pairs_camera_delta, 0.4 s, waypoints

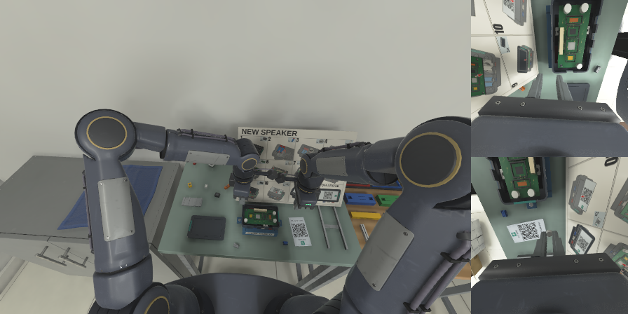R 222 171 682, 0 68 74, 7 -74 67, 11. L 27 144 687, 1 68 73, -19 72 -67, 27. Base. Camera 695, 0 -68 -73

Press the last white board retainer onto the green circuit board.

R: position x=-117 y=-5 z=-11 rotation rx=-0.1 ry=-0.2 rz=+0.2 grip=-11 | L: position x=-76 y=-12 z=+56 rotation rx=+0.2 ry=+2.8 rz=+3.6 | base forward=+0 left=+0 turn_left=+0.0
